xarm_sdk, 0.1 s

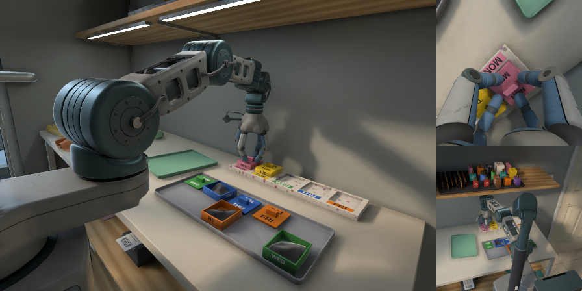R 751 97 834, 1 0 -100, 100 1 1, 35, tips 0 -27 157, 33 0 157, 0 27 157, -31 0 157. Base. Camera 94 -367 1102, 69 66 -28, 70 -71 5
arm.set_servo_cartesian([750.6, 96.8, 834.2, 179.7, -0.2, 90.4])
arm.set_gripper_position(188)
arm.move_thumb(0.0, -27.4, 156.8)
arm.move_index(33.3, 0.0, 157.4)
arm.move_middle(0.0, 27.1, 157.2)
arm.move_ring(-31.1, 0.0, 157.2)
base.move(0.0, 0.0, 0.0)

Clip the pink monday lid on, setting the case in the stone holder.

arm.set_servo_cartesian([724.6, 98.3, 853.2, 179.6, -0.2, 90.3])
arm.set_gripper_position(166)
arm.move_thumb(0.0, -24.8, 156.3)
arm.move_index(27.6, 0.0, 155.9)
arm.move_middle(0.0, 22.5, 155.7)
arm.move_ring(-26.0, 0.0, 155.7)
